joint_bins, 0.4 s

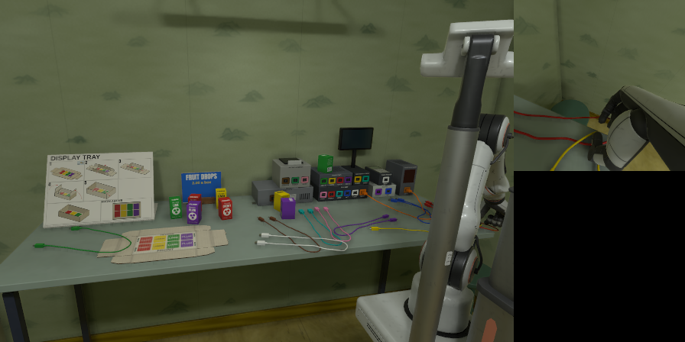R joints 58 11 116 -24 14 53, 416 -521 820, 35 0 -94, 1 -100 0, 11, tips 24 43 154, 25 90 157, 9 62 105, -14 57 94, -30 56 84. Torso joints 344. Base. Camera -563 670 1391, 94 -21 -27, -21 -98 1

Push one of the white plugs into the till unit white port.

128 123 124 137 138 113 20 128 128 128 128 128 128 128 128 128 128 128 128 128 128 128 128 128 128 128
